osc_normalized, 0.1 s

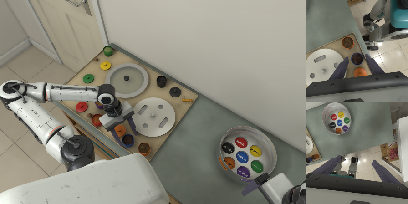R 416 -145 1155, 0 0 -100, 0 -100 0, 128. L 220 344 864, 6 -31 -95, -98 -18 0, 68. Base. Camera 155 -80 1808, 22 48 -85, 89 -46 -3

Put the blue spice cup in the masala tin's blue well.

[0.000, 0.000, 0.000, 0.000, 0.000, 0.000, -1.00, -0.002, 0.001, -0.016, 0.000, 0.000, 0.000, -0.06, 0.000, 0.000, 0.000]
